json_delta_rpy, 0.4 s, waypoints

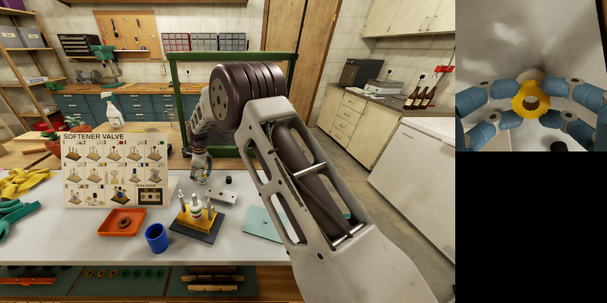R 874 307 30, 1 1 -100, 94 -33 0, 20, tips 18 -18 130, 18 17 131, -18 15 130, -18 -16 131. Camera 288 190 551, 84 0 -54, 0 -100 0

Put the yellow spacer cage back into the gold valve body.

{"arm": {"position": {"x": -86.3, "y": -3.5, "z": 108.1}, "rotation": {"roll": 0.0, "pitch": 0.1, "yaw": 0.0}, "grip": 0.04, "thumb": {"thumb_x": 0.0, "thumb_y": 1.8, "thumb_z": -1.1}, "index": {"index_x": 0.0, "index_y": -5.4, "index_z": -2.6}, "middle": {"middle_x": 0.0, "middle_y": -3.0, "middle_z": -1.1}, "ring": {"ring_x": 0.0, "ring_y": 4.6, "ring_z": -1.8}}}
